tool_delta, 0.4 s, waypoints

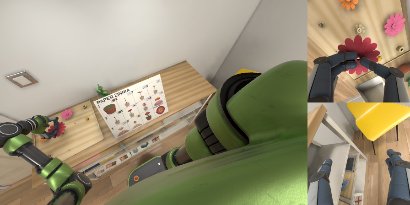R 442 859 368, 42 63 65, 62 33 -71, 126, tips 0 -75 146, 12 74 147, -12 74 147. L -569 667 226, 1 99 10, 12 -10 99, 4, tips 0 11 129, 12 -12 131, -12 -10 131. Base. Camera 1660, 0 85 53, 100 0 0

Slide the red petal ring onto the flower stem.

R500500500500500500500 L425667464499500497496t500496498i500504498m500502499 B500500500
